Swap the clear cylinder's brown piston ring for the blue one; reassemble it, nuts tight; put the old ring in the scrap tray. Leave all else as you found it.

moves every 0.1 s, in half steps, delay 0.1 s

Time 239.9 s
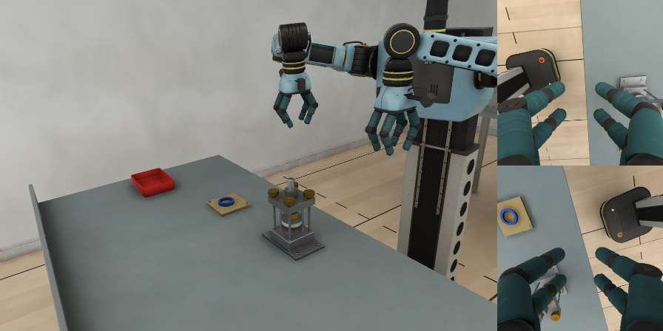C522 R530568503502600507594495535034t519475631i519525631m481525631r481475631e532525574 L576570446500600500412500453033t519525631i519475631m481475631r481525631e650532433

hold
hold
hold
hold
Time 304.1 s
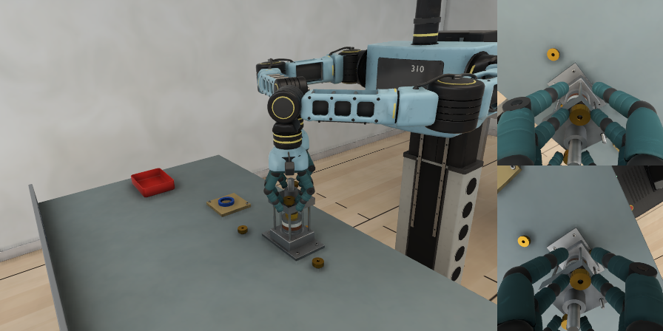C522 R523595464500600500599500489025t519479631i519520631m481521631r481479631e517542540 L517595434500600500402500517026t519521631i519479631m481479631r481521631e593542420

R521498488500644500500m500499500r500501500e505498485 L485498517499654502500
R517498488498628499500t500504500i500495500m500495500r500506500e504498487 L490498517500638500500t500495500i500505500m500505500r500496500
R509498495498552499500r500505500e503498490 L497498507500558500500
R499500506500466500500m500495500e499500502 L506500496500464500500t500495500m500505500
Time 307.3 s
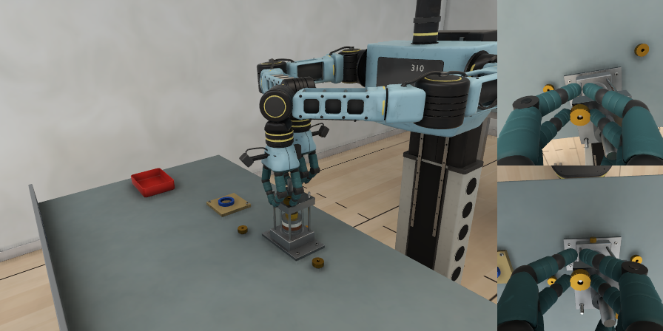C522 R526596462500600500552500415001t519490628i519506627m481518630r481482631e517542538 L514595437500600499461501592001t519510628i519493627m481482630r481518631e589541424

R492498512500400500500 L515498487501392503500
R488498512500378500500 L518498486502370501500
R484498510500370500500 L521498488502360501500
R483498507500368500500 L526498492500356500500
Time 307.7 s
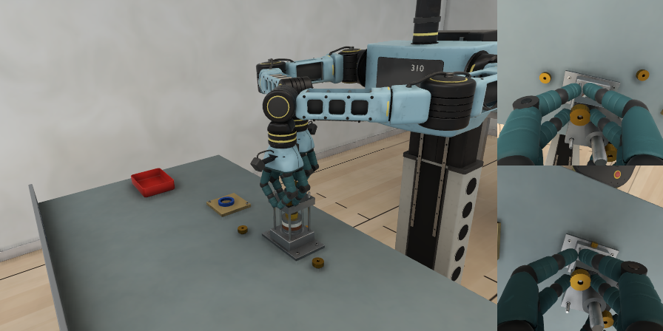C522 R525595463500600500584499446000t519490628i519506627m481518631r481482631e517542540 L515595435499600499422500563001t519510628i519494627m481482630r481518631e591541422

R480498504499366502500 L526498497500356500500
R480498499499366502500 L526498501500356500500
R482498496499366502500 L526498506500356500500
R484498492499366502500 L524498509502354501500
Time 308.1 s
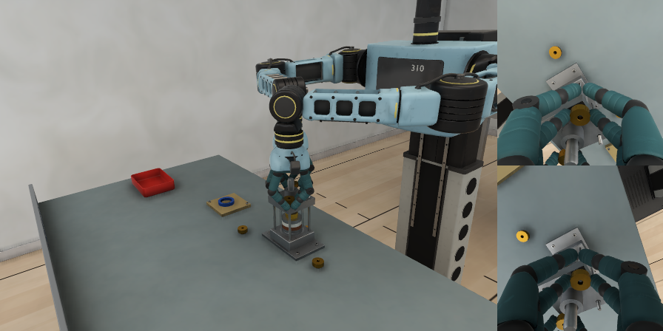C522 R521595464501600500598499519000t519490628i519506627m481518631r481483630e517542541 L519595434500600499401499487001t519510628i519494627m481482630r481518631e594541418

R490498493499412502500t500499501i500502501m500490497r500510497 L516498508502404501500t500501500i500498500m500510496r500490496
R502498501499496502500t500495502i500507503m500495499r500505499 L504498502500494500500t500505501i500493502m500505498r500495498
R512498508500572500500t500491503i500513504m500501500r500499500 L492498494501578498500t500509502i500488504m500499500r500501500
R520500510500618500500t500490502i500514503m500503500r500496500 L484498492499628497500t500509503i500487504m500497501r500503501
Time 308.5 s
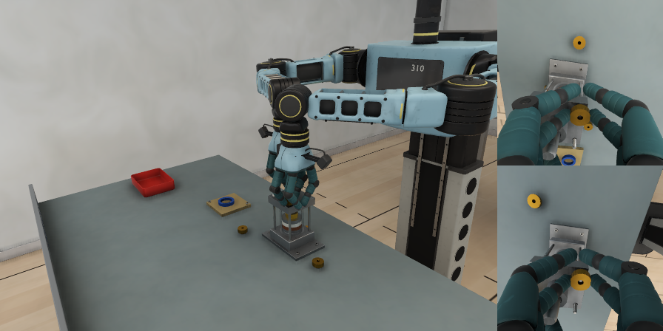C522 R519595463500600500577500564003t519489629i519507627m481518631r481482631e517542540 L521595435499600499423499437003t519512629i519492627m481482630r481518631e596542416

R523500509500636500500i500510502 L480498495500646500500m500497501
R525500503500642500500m500502500r500497500 L479500501500652500500r500502500
R525498499500644500500r500499500e502494492 L480500506500654500500t500501500
R525498494501644498500 L480498510500654500500
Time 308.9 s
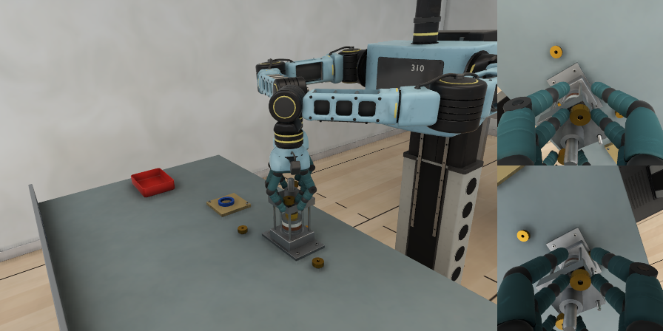C522 R522595464500600499600500499025t519479631i519520631m481521631r481479631e517542541 L518595434500600500400500507024t519520632i519480631m481479631r481521631e593541419

R522498491501644498500m500499500 L481498516500654500500
R518498486501642498500 L487498518499654502500
R511498490500594500500t500504500i500496500m500495500r500504500 L493498514499602502500t500495500i500505500m500505500r500495500
R504498500500508500500 L502498501499510502500
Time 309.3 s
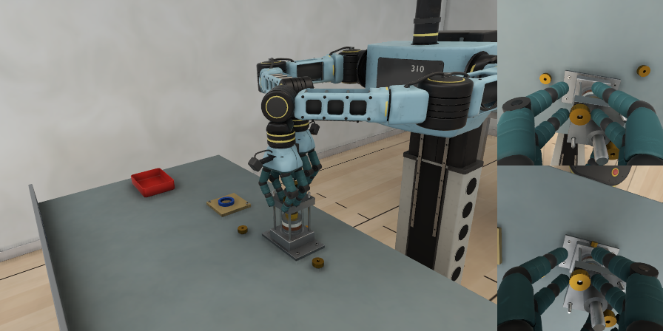C522 R526595463500600500568500427026t519479631i519521631m481521631r481478631e517542539 L514595436500600500441500581025t519521631i519479631m481479631r481521631e590541424

R495500511500430500500t500504500i500496500m500496500r500504500 L511498492499424502500r500495500
R487500514500382500500t500501500i500499500r500502500 L518498486500374500500t500499499i500503499m500504499r500497499
R483500512500364500500t500502499i500495498m500493498r500507498 L522500486500354500500t500499500i500501500r500496500
R480500508499358502500t500505498i500490497m500488496r500511496 L523500489500348500500r500496499
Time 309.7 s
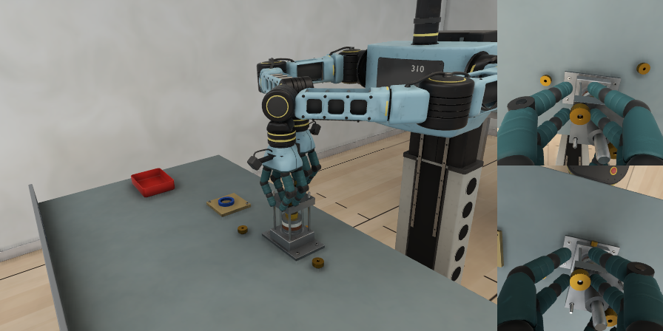C522 R525595463500600500579500438018t519483631i519517631m481519631r481481631e517542539 L515595435500600499429500570016t519516631i519484631m481481632r481519632e591541423

R480500506499358502500t500506497i500490496m500487495r500513495 L525500494499346502500t500505500i500495500m500498499r500501499
R479498501499358502500t500505498 L527498500499346502500m500497499
R479498497500356500500t500502499 L527498504502346501500i500495500m500497499r500502499
R482498491500356500500 L524498509502346501500
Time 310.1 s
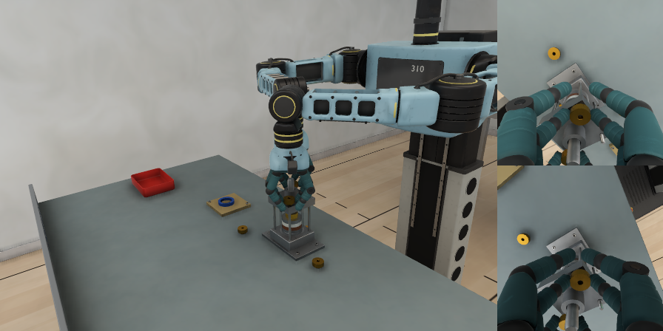C522 R522595464500600500599500514004t519488628i519508627m481518631r481482631e517542541 L518595434500600499400499491021t519519631i519482631m481480631r481520631e594541418

R489498495500404500500t500499501i500501501m500489496r500510497 L516500508502398501500
R500498500499492502500t500496502i500506503m500494498r500505499 L504500502500490500500
R512498508499570502500t500492503i500512504m500501500r500499500 L492500494501576498500
R520498510499618502500t500492502i500513503m500503500r500497500 L484498492499626497500
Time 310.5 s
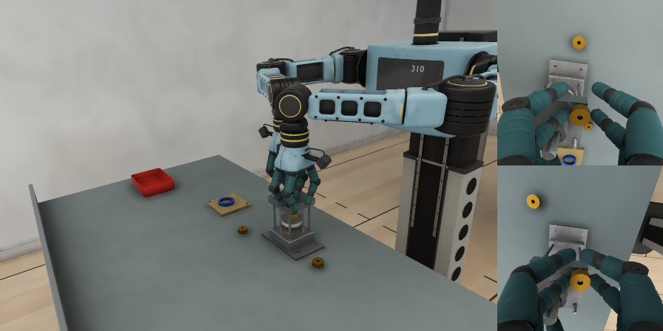C522 R519595463501600500577499564005t519487629i519508628m481518631r481482631e517542540 L521595435499600499422499437025t519521631i519479631m481478631r481521631e596542416

R523500507500636500500t500494501m500503500r500497500 L479498497498646499500
R525500503501642498500i500505501 L479498501500652500500
R525500499501644498500 L480498506500654500500
R523498493501644498500 L481498511500654500500
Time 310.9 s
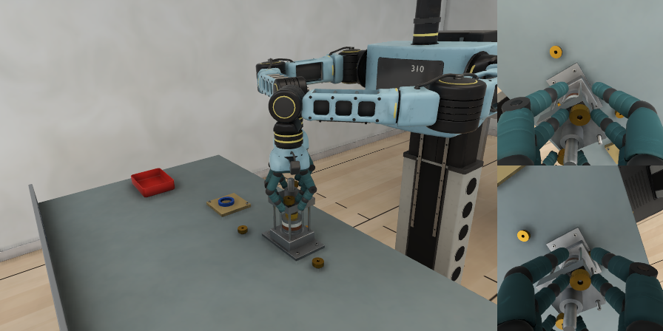C522 R522595464500600500600500499025t519479631i519520631m481521631r481479631e517542541 L518595434500600500400500507026t519521631i519479631m481478631r481521631e593541419

R520498490500642500500 L483498516500654500500
R518498486500642500500e505496485 L487498518500654500500
Rt500505500i500495500m500495500r500505500 L493498514499602502500
R504500500500508500500 L502498501499508502500
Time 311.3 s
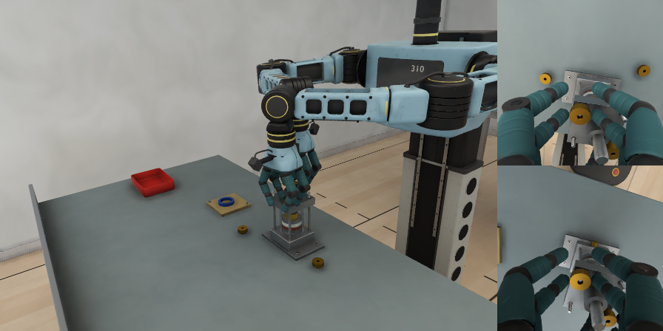C522 R526595463500600500568500427026t519479631i519521631m481521631r481479631e517542539 L514595436501600500441501581026t519521631i519479631m481478631r481521631e590541424

R495500511500430500500m500495500 L510500489499424502500
R489500515500382500500t500500499i500498499m500497499r500503499 L516500485499374502500
R485498513500364500500t500503498i500494497m500492497r500508497 L520500485499354502500
R482498509500358500500t500506497i500490495m500487495r500512495 L525498490502348501500
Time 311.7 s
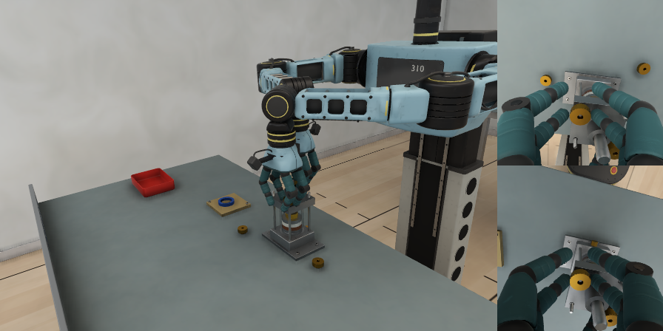C522 R525595463500600500579500438016t519484631i519516631m481519632r481481631e517542539 L515595435500600499429500570026t519521631i519479631m481478631r481521631e591541423

R480498506500358500500i500490496r500512495 L527498495502346501500
R479498501499356502500i500494498r500512496 L527498500502346501500
R479498497499356502500t500500501i500498500m500489496r500510496 L527498504500346500500
R482498491499356502500t500496502i500506502m500495498r500505498 L526500510500346500500
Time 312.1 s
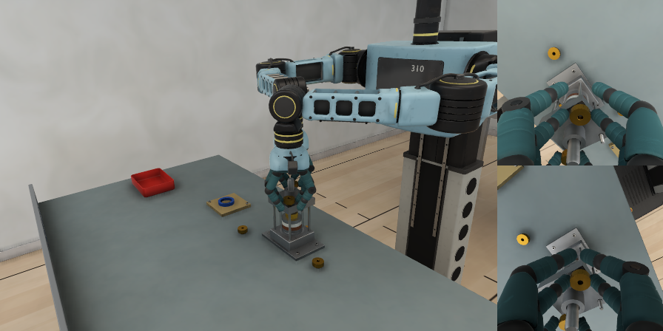C522 R522595464501600500599499514002t519489628i519507627m481518631r481482630e517542541 L518595434499600500400499491026t519521631i519479631m481478631r481521631e594541418

Rt500491503i500512504m500501500r500499500
R500498500500488500500t500491502i500514504m500503500r500497501 L504500502500488500500
R510498507500566500500i500510503m500503500 L492498494501570498500
R517500510500610500500 L484498492501620498500
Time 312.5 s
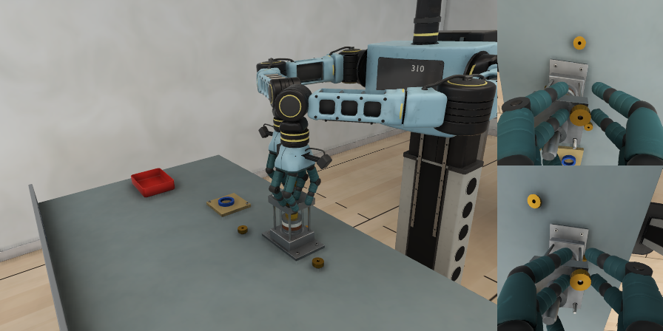C522 R519595463500600500576500565017t519482631i519516630m481520631r481480631e517542540 L521595435500600499423499436026t519521631i519479631m481478631r481521631e596542416

R521500508500628500500m500501500r500499500 L482498496500638500500
R524500505500634500500 L479498501500644500500
R524498500500634500500 L480498504500644500500
R524498496500636500500e503496490 L480498508500646500500
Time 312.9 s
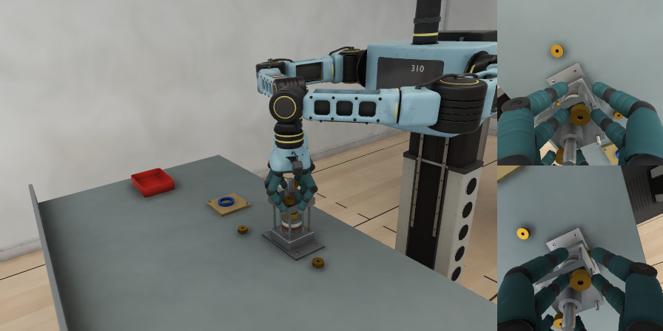C522 R522595464500600500600500504025t519479631i519521631m481521631r481479631e517542541 L518595434500600500400500502026t519521631i519479631m481478631r481521631e593541419

R521498492500636500500 L483498512499646502500
R519498489500636500500 L485498517499646502500
R514498489500612500500t500499500i500501500r500499500 L490500515499622502500t500501500i500499500r500501500
R511500492500570500500 L497500512500578500500
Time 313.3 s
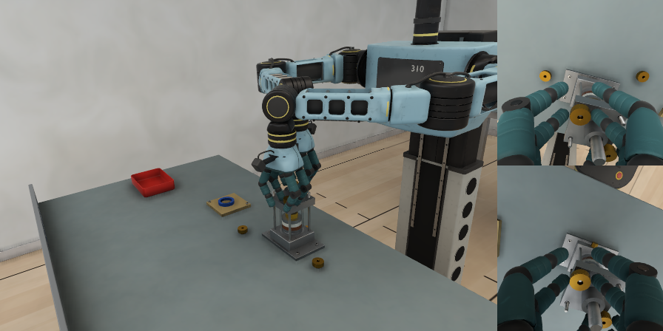C522 R525595463500600500575500433025t519479631i519521631m481521631r481479631e517542539 L514595436500600500434500575026t519521631i519479631m481478631r481521631e590541423

R506500496498534499500
Ri500501500
L502498501
hold
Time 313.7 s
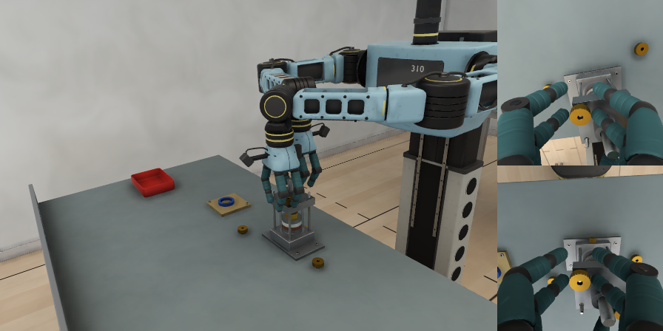C522 R526595462500600500551500414027t519478631i519522631m481521631r481478631e517542538 L514595437500600500463500593027t519522631i519478631m481478631r481522631e589541424

hold
hold
R497500505500458500500 L507500495499458502500
R492500512500418500500 L511500490499418502500
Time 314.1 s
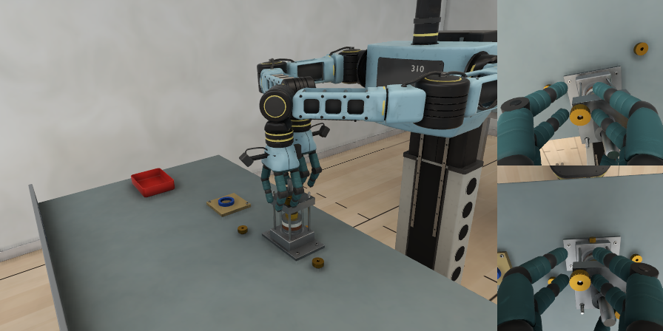C522 R526595462500600499551499414028t519478631i519522631m481521631r481478631e517542538 L514595437500600500462500592027t519522631i519478631m481478631r481522631e589541425

R489500515500388500500 L515500487499388502500
R488500512502384501500t500505500i500494500m500495500r500505500 L517500488500384500500
R491500509502414501500 L513500491500414500500
R496498505500450500500r500505500 L509500495500450500500
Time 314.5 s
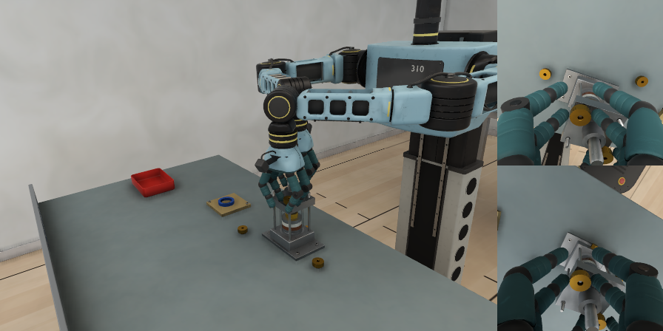C522 R524596464500600500590499457023t519480631i519520631m481520631r481480631e517542540 L515595435500600499417500556027t519522631i519478631m481478631r481522631e591541422

R499498502500480500500i500497499m500497499r500504499
Rt500506497i500488495m500487495r500513495
Rt500512494i500479490m500478490r500523490 L504498502
R504498502499504502500t500513493i500479489m500475488r500525488 L504498502500506500500
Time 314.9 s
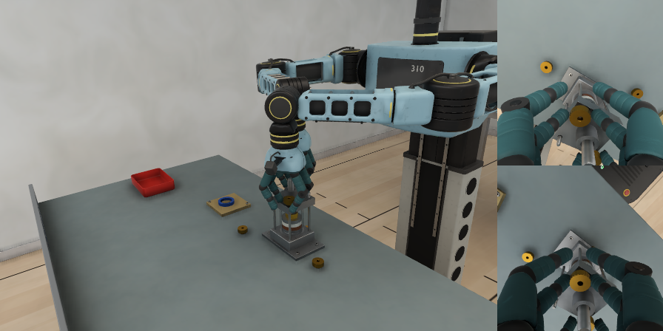C522 R524596464501600500595499470010t519486630i519512629m481518631r481482631e517542540 L516596434500600499410500544027t519522631i519478631m481478631r481522631e592541421

R507498499499528502500t500509496i500486492 L500498504500528500500
R510498498500554500500t500503499i500495498m500480491r500520491 L495498506500554500500
R513498495500572500500t500496502i500505502m500490496r500510496 L494498508500572500500
R512498493500582500500t500491503i500512504m500497499r500503499 L493498510500582500500
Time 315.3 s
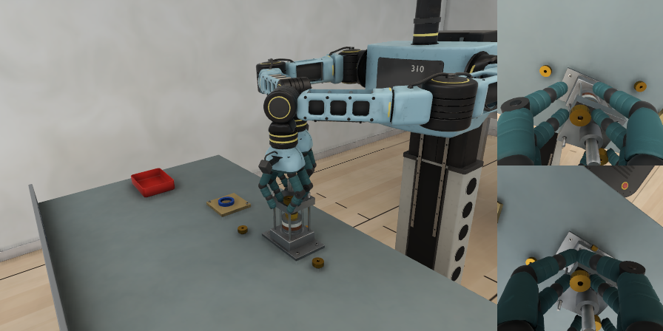C522 R525596464500600500588500453000t519491627i519503625m481517630r481483631e517542540 L515596435500600499419500559027t519522631i519478631m481478631r481522631e591541422

R512498493500584500500t500492503m500497499r500503499 L494498513500584500500
R511498492500582500500t500501500i500501500m500488496r500512496 L497498512500582500500t500496500i500505500m500504500r500496500
R508498493500558500500t500511496i500486493m500477490r500523490 L498500508500558500500
R506498496500532500500t500517492i500476487m500470484r500530484 L499500506500532500500t500496500
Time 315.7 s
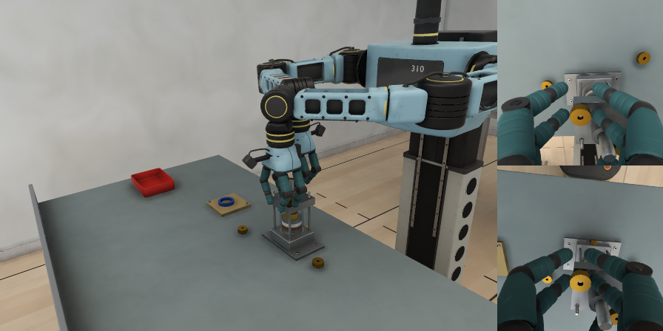C522 R526596462500600500558500419009t519486629i519511628m481518631r481482631e517542539 L514595436500600499454500589024t519520631i519480631m481480631r481521631e590541424

Ri500480489 Lt500496500i500504500m500504500r500501500
Rt500505498i500491496m500475488r500525488 Lt500498499i500504499m500504499r500496499
Rt500499501i500501501m500484494r500516494 Lt500492497i500513495m500514495r500486495
Rt500492503i500510504m500494498r500506498 Lt500486493i500522489m500524489r500475489
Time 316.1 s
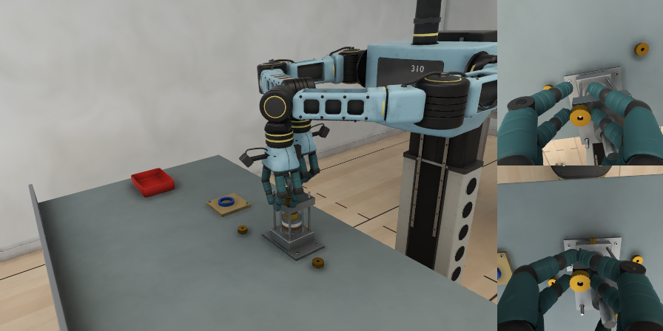C522 R526596462500600500551500414000t519492627i519503625m481517630r481483631e517542538 L513596437500600499462501593015t519516630i519485631m481482631r481519631e589541425

Rt500490503i500513504m500498499r500503499 Lt500483492i500526486m500530485r500470485
Rt500495502i500508503m500494498r500507498 L504498500t500489495i500518490m500529486r500472486
Rt500505498i500494497m500484494r500517493 Lt500495498i500509495m500524489r500477489
R501498503500496500500t500515493i500480490m500473487r500527487 L504498500500494500500t500502501i500499500m500514495r500486495
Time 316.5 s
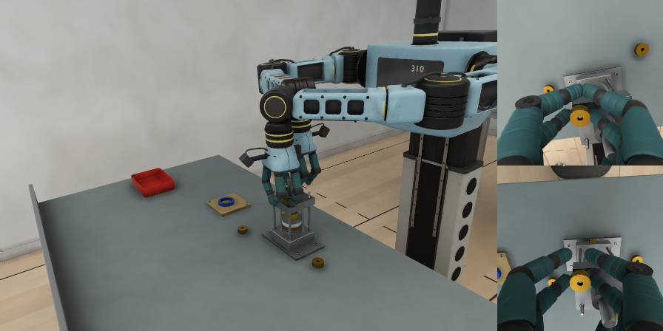C522 R526596462500600500551500414013t519484630i519513629m481518631r481482631e517542538 L514596437500600499462501593000t519508627i519497625m481483630r481517630e589541424

R499498506500468500500t500516492i500477487m500470484r500530484 L506498496500464500500t500508503i500489504m500504499r500496499
R496498509500434500500t500510495i500484491 L509498491500430500500t500509503i500488504m500502499r500498499
R492498512499410502500t500502499i500495498m500478490r500521490 L512498488499404502500t500505502i500493503m500506498r500494498
R490498511499400502500t500496502i500505503m500488496r500512496 L517498488499392502500t500494498i500507497m500516494r500484494
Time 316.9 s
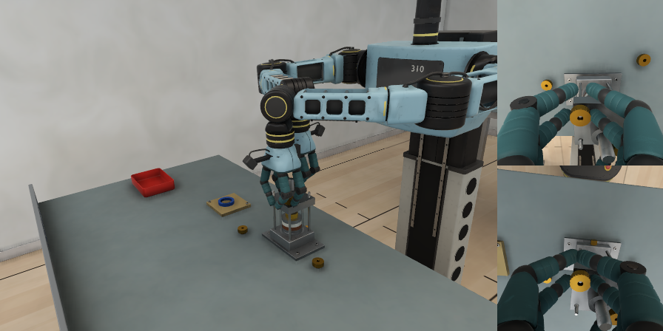C522 R526596463500600500568500427000t519492626i519503624m481517630r481483630e517542539 L514596436500600500442500581011t519515630i519488629m481482631r481519631e590541424

R487498509499396502500t500490504i500513505m500497499r500502499 L518498491499388502500t500485493i500521489m500526487r500473487
R486498506500394500500m500497499 L520498492500386500500t500484492i500523487m500529485r500470485
R484498506500394500500t500497501i500505501m500492497r500508497 L520498494502386501500t500490495i500515491r500472485
R485498504500394500500t500509497i500488495m500480492r500520492 L521498497502384501500t500498499i500505497m500520491r500480491
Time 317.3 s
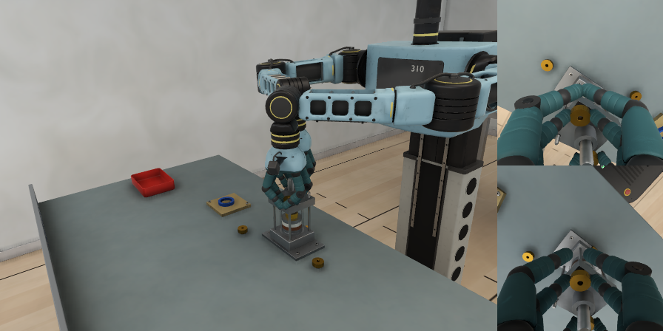C522 R523596464500600500597500477014t519483630i519513629m481518631r481482631e517542540 L517596434500600499405500531000t519508626i519497625m481483630r481517630e592541421

R487498500500394500500t500517492i500476487m500470485r500530485 L521496501500384500500t500504502i500495502m500510496r500489496
R486496498499394502500t500515493r500529485 L521496503500384500500t500510504i500487505m500502500r500498500
R487496496499394502500t500508496i500487493 L521496508500386500500m500502499
R487496494499400502500t500502499i500496498m500479490r500520491 L518496509500392500500t500503501i500496502m500507498r500493498
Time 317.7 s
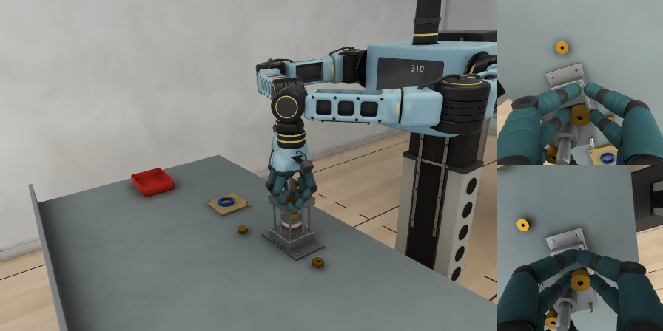C522 R521595464500600500593500536000t519492627i519503624m481517630r481483630e517542541 L519595434500600499406499467007t519514629i519491628m481482631r481518631e594541418

Rt500495502i500506503m500488496r500511496 L514498507500428500500t500491496i500512494m500519492r500481492
R498496499500470500500t500490503i500514505m500497499r500502499 L507496503500466500500t500483492i500524487m500529485r500470485
R502490501500494500500t500491503i500513505 L504490502500492500500t500485493i500522488m500529485r500471485
R502484501t500499500i500502501m500489496r500511496 L502484501t500493497i500510495m500525488r500475488
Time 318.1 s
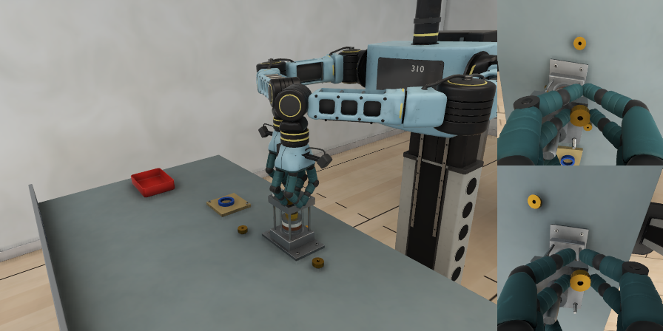C522 R519595463500600500575500566008t519486629i519510627m481518631r481482630e517542540 L521595435500600499425499434000t519508627i519497624m481483630r481517630e596542416

R502478501t500509496i500487494m500479491r500521491 L502478501t500500501i500501500m500516493r500484493
R502476501t500517492i500476487m500471485r500529485 L502476501t500507503i500491504m500506498r500494498
R504472502t500514494m500471485r500529485 L504472502t500509503i500487504m500502499r500498499
R504472502t500508497i500488493m500471485r500529485 L504472502i500489504
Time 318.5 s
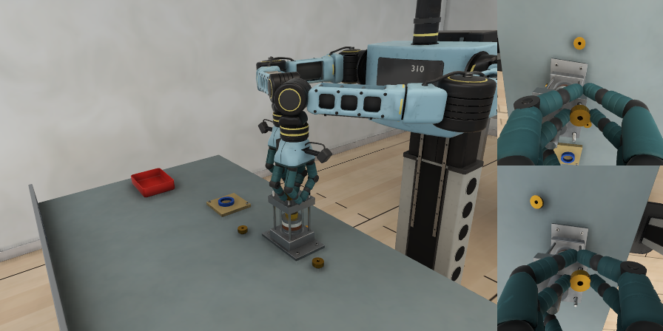C522 R519592463500600500575500566000t519492626i519503624m481517630r481483630e517541540 L521592435500600499425499434001t519512629i519494626m481482630r481518630e596540416

Rt500502500i500496499m500479491r500521491 L504480502t500499500i500499500m500510497r500490497
R502488501t500496502i500505503m500488496r500512496 Lt500490496i500514494m500520492r500480492
Rt500490504i500514505m500497499r500502500 Lt500483492i500524487m500529485r500471485
Rm500497499 Lm500529485r500471485
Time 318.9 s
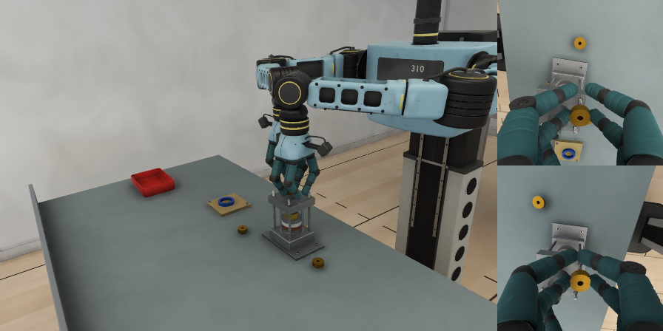C522 R519589463500600500576500566000t519490627i519505626m481518631r481483630e517539540 L521589435500600499425499434001t519510628i519494626m481483630r481518630e596539416

Rt500499500i500501500m500487496r500512496 Lt500494497i500509495m500525488r500475488
Rt500511495i500485493m500477490r500523490 Lt500501501i500500501m500515494r500485494
Rt500517492i500476487m500470485r500530484 Lt500508503i500490504m500506498r500495498
Ri500481489r500530484 Lt500510504i500487505m500502500r500498500
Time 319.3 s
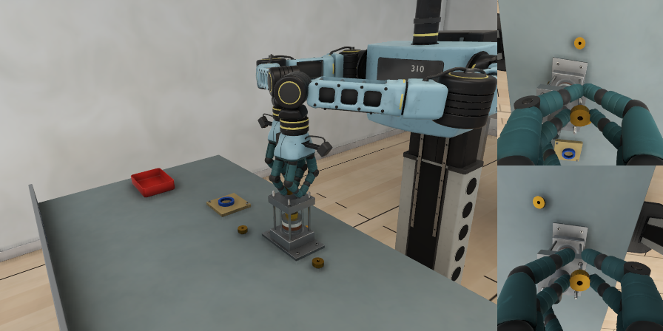C522 R519589463500600500576500566000t519490627i519505626m481517630r481482631e517539540 L521589435500600499425499434000t519509627i519496625m481483630r481517630e596539416

R495500506500504500500t500505498i500492496m500476488r500525488 L502498492500504500500t500506502i500491503m500505499r500495499
R481500516500508500500t500498501i500502501m500485494r500515494 L501498474500510500500t500496498i500504498m500514495r500486495
R459500529500518500500t500491504i500511505m500495498r500505498 L498500448500518500500t500490496i500513494m500519492r500481492
R434502546500528500500t500490504i500513505m500498499r500503499 L498500417502528501500t500492497i500512495m500517493r500483493
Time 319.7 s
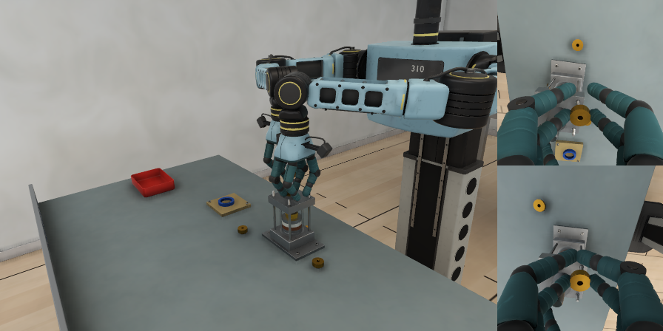C522 R517589464500600500577500563000t519490627i519504625m481517631r481483630e517539540 L521589433500600499423499437008t519514629i519490628m481483630r481518631e596539416

R418516556500538500500t500494502i500509503m500495498r500505498 L496514396502538501500i500506498m500516494
R418546556500544500500t500503499i500497499m500487496r500513496 L496540392500544500500t500501501i500499501m500513495r500487495
R434580546499548502500t500509497i500489496m500483494r500517494e493526532 L498572408500548500500t500507503i500489504m500502499r500497499
R459608529501548503500 L498604439500548500500t500507503i500490504r500498499
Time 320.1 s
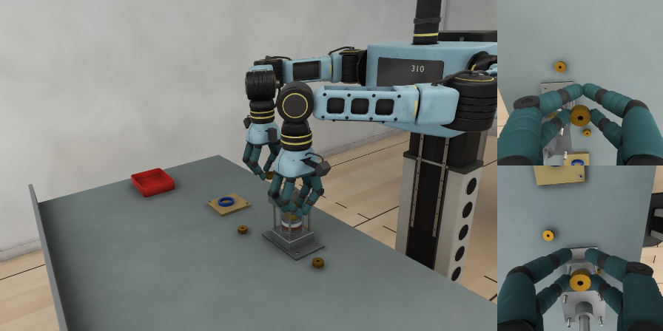C522 R505593472501600500589499546010t519485629i519511628m481518631r481482630e515541548 L520593417500600500411500454000t519510628i519495626m481483630r481518630e597540415

R481624516501548503500t500504499i500494498r500516494 L502624468499548502500t500502501i500497502m500508498r500492498
R495628506500548500500m500485494r500515494 L503634488499548502500t500495498i500507498m500515495r500486495
R501620503500544500500t500501500 L505626498499544502500t500493497i500510496m500515494r500485494
R504602502499536502500 L503606504499538502500t500495498
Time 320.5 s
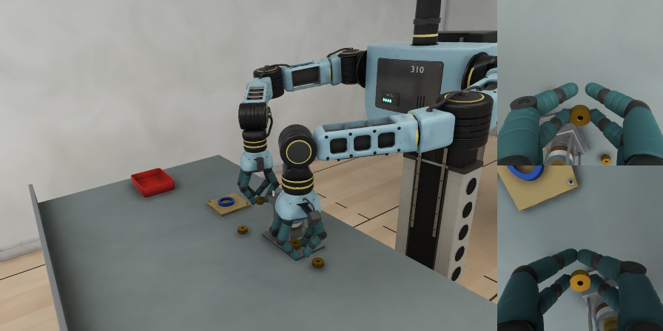C522 R500613475500600500598500520000t519490628i519504626m481517631r481483630e515548550 L520612411500600501402500480004t519512629i519492628m481483630r481518630e596548416

R504578502499526502500t500501500 L503582504497528501500i500504498
R504554502t500494503i500512505m500498500r500501500 L503558504t500499500
R504534502t500484503i500521505m500509501r500491501 L505538503t500501500i500500501m500513495r500487495
Rm500510501r500490501 L504518502t500506502i500492503m500505498r500494498
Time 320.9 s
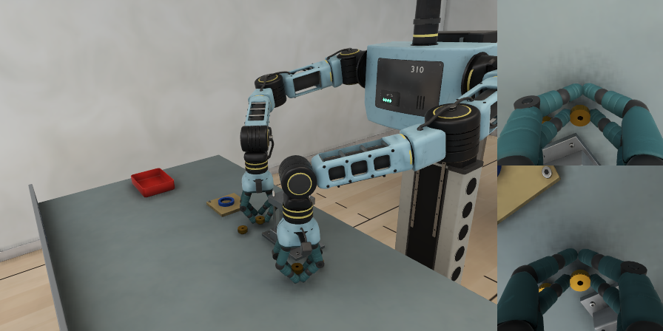C522 R501626475500600500600500506005t519488629i519509628m481518631r481482631e516554548 L520626411500600500400500495000t519509628i519496626m481483630r481518630e595555420

R502506501m500510500r500490500 Lt500513503i500483504m500496500r500504500
Rm500504500r500496500 Lt500515503i500480504m500492501r500508501
Rr500500499 Lm500492501r500508501
Rm500499500r500502500
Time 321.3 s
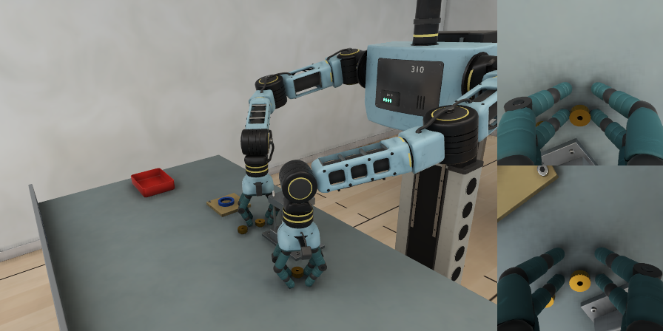C522 R500628475500600500600500505034t519475631i519525631m481527631r481472631e516555548 L520628411500600500400500495026t519522631i519480630m481478631r481522631e594556420

Lm500497500r500502500
Lm500499500
hold
Rm500499500
hold
Rm500498500
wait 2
R502484501 L504484502
R502466501t500494500i500507500m500506500r500494500 L504466502500504500500t500495500i500504500m500505500r500495500
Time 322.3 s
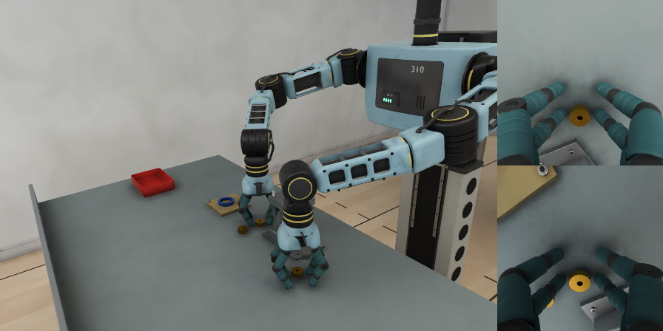C522 R501628475500600500600500505035t519474631i519525631m481525631r481474631e516555548 L520628411500600500400500495035t519526631i519475631m481474631r481525631e594556420

R502440501500494500500t500482500i500518500m500519500r500482500 L504444502502524501500
R504416502500486500500t500471500i500529500m500530500r500471500 L504428502502548501500i500504500m500505500
R504392502500478500500 L504414500500576500500t500497499i500504499m500505499r500496499
R504374502500474500500 L504406502500594500500t500489496i500518494m500518494r500483494
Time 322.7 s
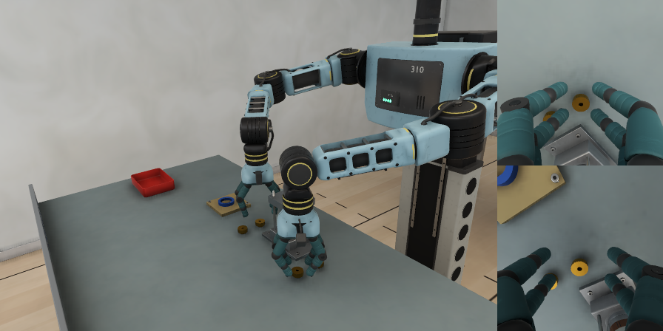C522 R501618475500600500600500510075t519453632i519544632m481544632r481456632e515552550 L520619411500600500401500511026t519521631i519478631m481479631r481521631e596553418

R504364500500472500500 L504402502500604500500t500496499i500506498m500506498r500494498
R508362493500470500500t500499500 L504400500500608500500t500490497i500515495m500515494r500485494
R525376470503470499500 L504398502500608500500t500505503i500492503m500492503r500508503
R545396444503468499500 L506398501500610500500
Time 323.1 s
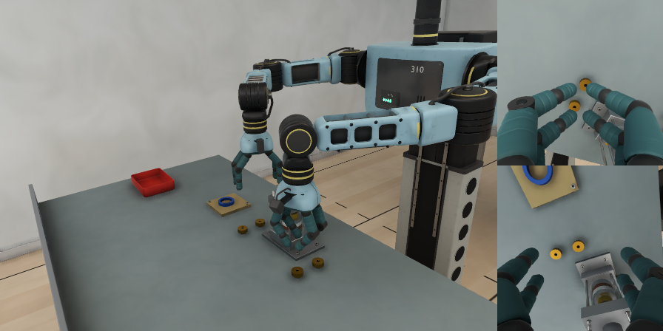C522 R501596474499600499597501526094t519445631i519554631m481555631r481445631e514543551 L520603411500600500423500564006t519513628i519490627m481491627r481509627e597546415

R564430418502468501500 L513400500500610500500i500490504
R576462401500470500500 L526406501500610500500
R581484397500472500500 L547418505500610500500t500501500
R578498402500472500500 L566434510500610500500
